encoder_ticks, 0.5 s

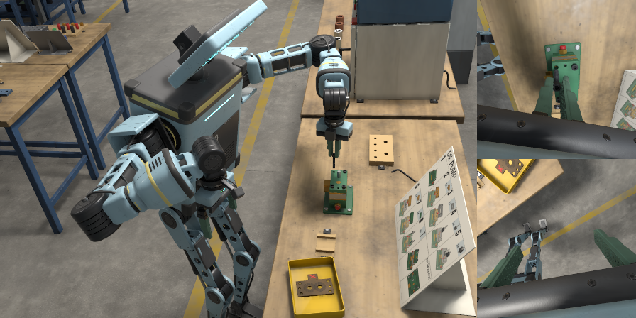R joints 119 74 -83 121 -73 108 -130, 340 -360 320, -1 0 -100, 0 -100 0, 110. L joints 109 46 -99 112 94 -83 157, 423 197 178, 1 -4 -100, 100 3 1, 12. Torso joints 502. Base. Camera 956 -1090 1196, -48 65 -59, 85 52 -11
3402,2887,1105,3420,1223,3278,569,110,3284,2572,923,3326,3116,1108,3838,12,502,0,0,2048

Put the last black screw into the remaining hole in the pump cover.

3402,2887,1106,3420,1223,3278,570,110,3256,2579,916,3327,3091,1135,3835,0,502,0,0,2048
